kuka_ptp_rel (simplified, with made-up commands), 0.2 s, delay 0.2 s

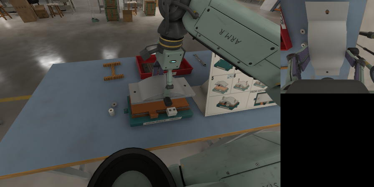R joints 94 112 -55 118 -53 107 -53, 520 -148 1004, 0 1 -100, -100 1 0, 100. Torso joints 557. Base. Head -10 48. Camera 235 -14 1285, 66 -12 -74, -17 -98 0

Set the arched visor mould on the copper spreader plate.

PTP_REL {A1 0.15, A2 -0.69, A3 -0.63, A4 1.08, A5 -0.68, A6 -0.63, A7 0.25}
GRIP(87.9)
